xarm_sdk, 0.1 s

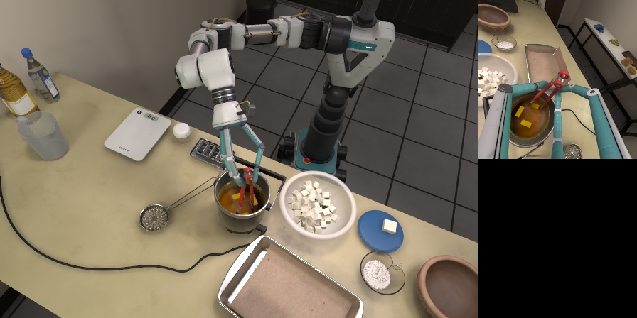R 789 -310 297, 66 38 -65, 49 -87 0, 13, tips 0 -28 199, 4 3 199, -4 3 200. Base. Camera 1233 -253 1040, -57 -9 -82, -20 98 3
arm.set_servo_cartesian([788.9, -310.2, 297.5, -179.8, -49.7, 29.3])
arm.set_gripper_position(62)
arm.move_thumb(0.0, -27.9, 198.9)
arm.move_index(4.4, 2.8, 198.6)
arm.move_middle(-3.8, 3.4, 199.6)
base.move(0.0, 0.0, 0.0)

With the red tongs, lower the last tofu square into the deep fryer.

arm.set_servo_cartesian([788.0, -309.9, 323.9, -179.7, -49.6, 29.2])
arm.set_gripper_position(46)
arm.move_thumb(0.0, -19.9, 196.9)
arm.move_index(-4.9, -3.3, 194.4)
arm.move_middle(7.0, -3.9, 194.6)
base.move(0.0, -0.1, 0.0)
